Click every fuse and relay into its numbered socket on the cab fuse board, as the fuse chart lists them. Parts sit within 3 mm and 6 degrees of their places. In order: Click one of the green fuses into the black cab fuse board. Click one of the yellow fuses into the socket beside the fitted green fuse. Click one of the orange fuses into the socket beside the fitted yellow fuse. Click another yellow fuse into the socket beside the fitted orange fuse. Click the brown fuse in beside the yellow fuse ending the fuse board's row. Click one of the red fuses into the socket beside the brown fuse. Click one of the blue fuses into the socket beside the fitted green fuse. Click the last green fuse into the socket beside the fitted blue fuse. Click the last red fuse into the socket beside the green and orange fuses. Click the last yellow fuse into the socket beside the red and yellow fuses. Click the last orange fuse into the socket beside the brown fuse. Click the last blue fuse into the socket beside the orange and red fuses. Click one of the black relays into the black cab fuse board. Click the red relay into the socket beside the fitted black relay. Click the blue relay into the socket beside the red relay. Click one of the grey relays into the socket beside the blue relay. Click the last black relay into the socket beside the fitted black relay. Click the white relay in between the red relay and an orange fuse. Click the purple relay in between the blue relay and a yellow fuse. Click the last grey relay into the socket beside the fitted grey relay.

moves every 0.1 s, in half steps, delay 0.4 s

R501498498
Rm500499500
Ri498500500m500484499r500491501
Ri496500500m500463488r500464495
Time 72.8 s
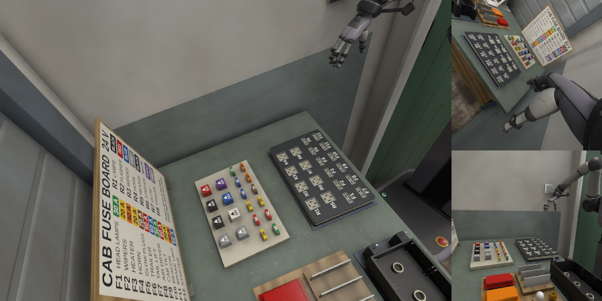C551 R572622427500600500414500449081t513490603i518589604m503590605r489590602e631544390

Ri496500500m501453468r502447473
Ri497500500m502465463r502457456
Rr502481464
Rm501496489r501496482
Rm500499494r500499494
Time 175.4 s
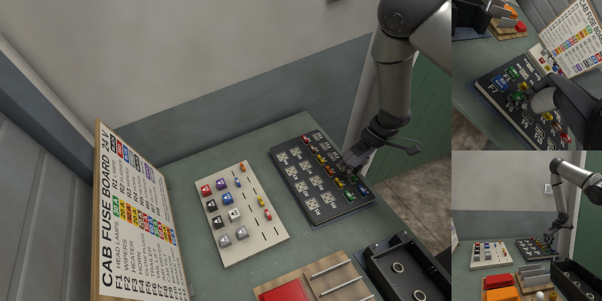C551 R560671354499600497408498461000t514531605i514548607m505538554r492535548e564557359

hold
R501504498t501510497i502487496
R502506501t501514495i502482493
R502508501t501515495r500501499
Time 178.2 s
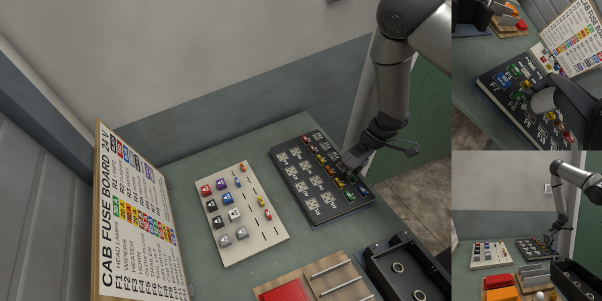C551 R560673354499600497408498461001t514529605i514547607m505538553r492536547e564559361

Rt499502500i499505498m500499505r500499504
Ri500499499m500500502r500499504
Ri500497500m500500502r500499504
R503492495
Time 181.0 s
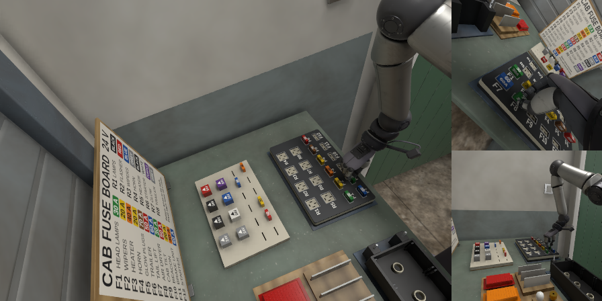C551 R561674353499600497408498461000t513532604i513548605m506538553r492535548e564559362

R499498497t502520491i504481491
Rt500507498i501493498
R501488498t500499500i500501500
R498476499t500498500i500502500
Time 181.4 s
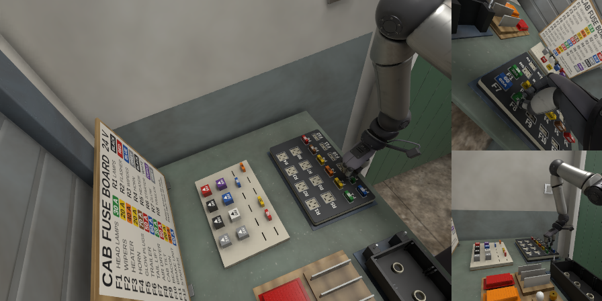C551 R560673354499600497408498461000t513532604i514548605m506538553r491536547e564559361

R491466495t500497500i500503500
R481462490t500497500i500504500
R454470480t500496500i499503500m500500501e503462470
R426478472m500500502r500499504
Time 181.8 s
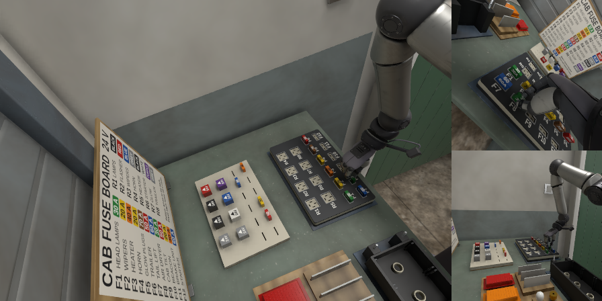C551 R560673354499600497408498461001t513530604i513549605m506538553r491536547e564558361

R397488463500502500500i499502500m500499506r501498505
R377492455503502499500t500498500m500499504r501498506
R363496447t500499500i500501500m500498504r500499505
R357496444m500499503
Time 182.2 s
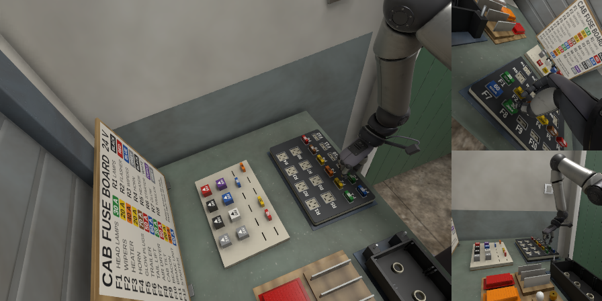C551 R556667352499600497408498461006t513526604i513553605m506538553r491536547e564553356

R357496444502502501500r500500502
R356496446502504501500
R358496447m499500502
R363498447
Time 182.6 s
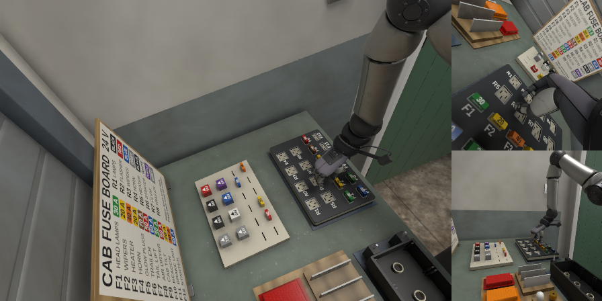C551 R537667346500600498408499462008t513524604i513554605m506536558r491534554e562550351

R378502453502502501500m500501501
R396506461m500501501
R426512472
R453516482m500501501
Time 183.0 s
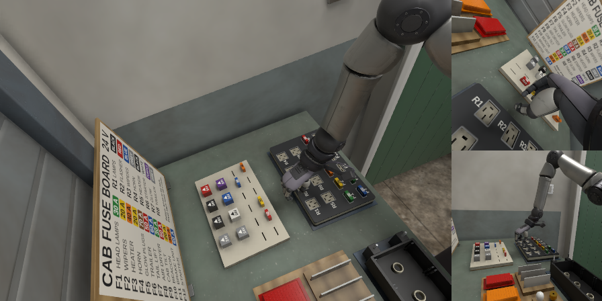C551 R514666338500600499407500463008t513524604i513555605m505535561r492534555e557552346

R476514490
hold
R497504496
hold
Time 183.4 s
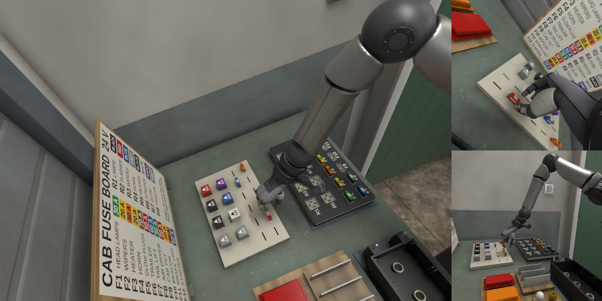C551 R498668332500600500407500464009t513524604i513555605m505536562r492534555e552557344

hold
hold
hold
hold
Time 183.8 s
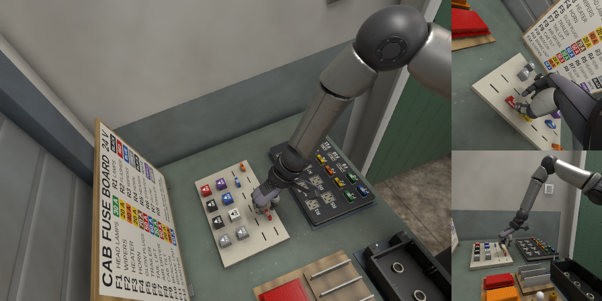C551 R496670331500600500407500464009t513524604i513555605m505537562r492534555e551560343

R503498499
R504498497
hold
R504498497
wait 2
R503508499500502500500
R501518498
R501528498
R501530498t500504500i500497500
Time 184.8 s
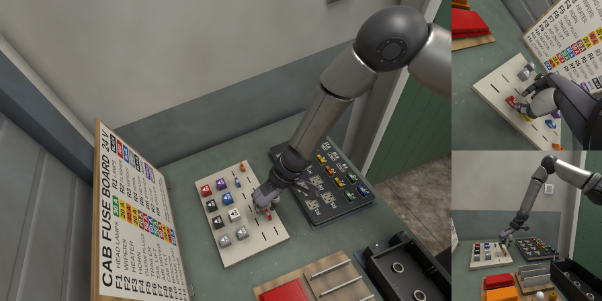C551 R496670331500600500407500464009t513524604i513555605m505537562r492534555e550560342

R501526498t500505500i500496500
R501518498i500496500
Rt500504500i501496500
Rt500504500i501496500
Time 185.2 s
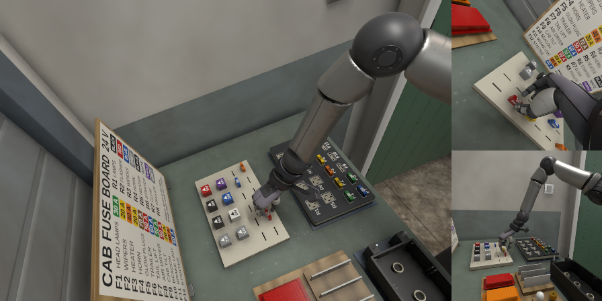C551 R496673331500600500406500465009t513524604i513555605m505537562r492534555e549561341

R503500499t500504500i501496500
Rt500501499i500498499
Rt501506498i501494498m500500498r500500499
Rt501507497m500500497r500500497
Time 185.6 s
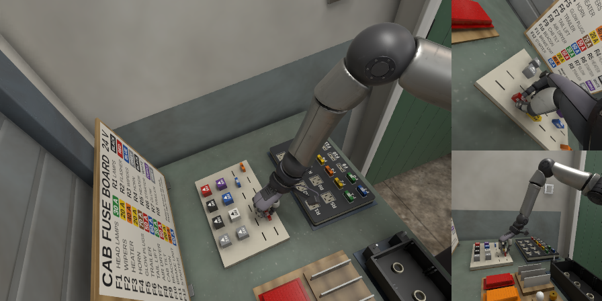C551 R496676331500600500406500465001t513530604i513550605m505537562r492534555e547564341

Ri501494498
Rm500500497
Rr500500498
Rm500500497r500500498
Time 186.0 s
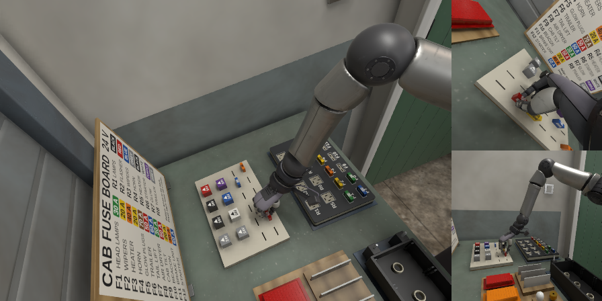C551 R497676331500600500406500465000t513530604i514548605m505537561r492534554e547564341

hold
Rm500500497r500501498
hold
R501492498
R501484498
R501472498r500501499
R504462500
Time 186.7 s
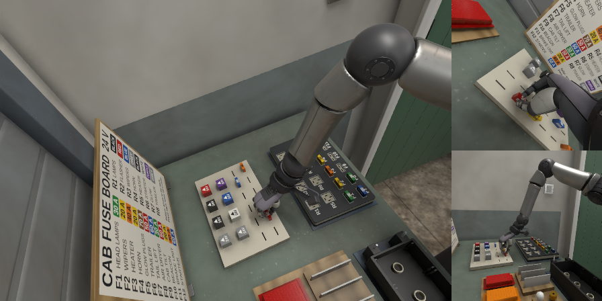C551 R496676331500600500406500465000t513531604i514548605m506537555r492534550e547564341

R513446505
R527438512
R554442526
R581456543500502500500
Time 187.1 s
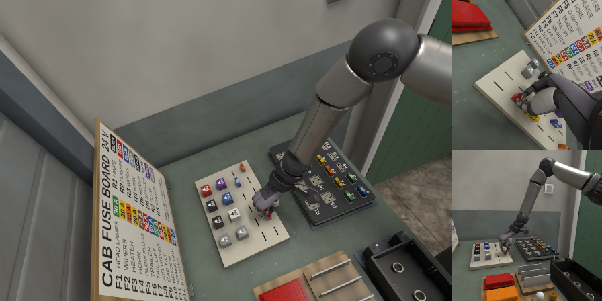C551 R496673331500600500406499465000t513531604i514548605m506537555r492535549e548563341

R606472556
R622486565
R631494570501502498500
R634500571
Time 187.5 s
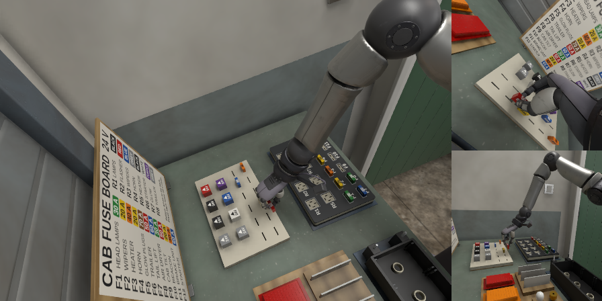C551 R501665333499600500406499465000t513531604i514548605m506537555r492536548e553555344

R636500572e528484515
R636500572500502500500e507494499
R634500571e494502494
R627502568500504500500e494512508
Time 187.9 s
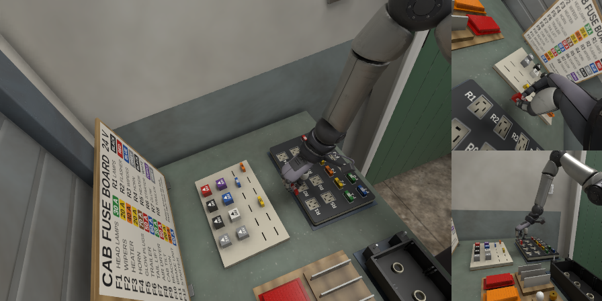C551 R520662344499600500406499466000t513531604i514548605m506537555r492536548e562549349

R613508560e499522527
R594518550
R565526535
R539528521
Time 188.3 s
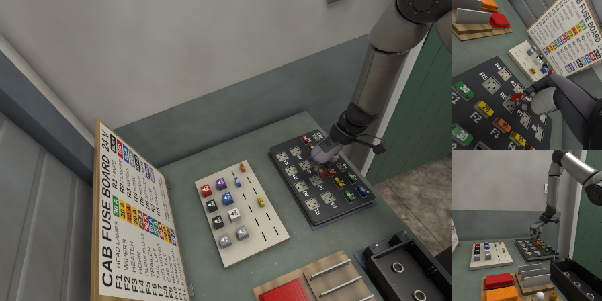C551 R538663354499600500406499466000t513531604i514548605m506537555r492536548e565547350

R519522508
R508516502501500498500
hold
hold
